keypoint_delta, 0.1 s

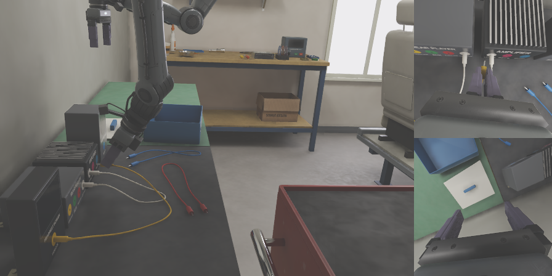R -394 136 1404, 0 100 0, -20 0 -98, 94. L -265 419 954, -55 84 3, 6 0 100, 11. Base. Camera 511, 1 33 94, 100 -4 0

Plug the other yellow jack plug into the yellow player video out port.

R500500500 L505502456499501484501501507 B500500500
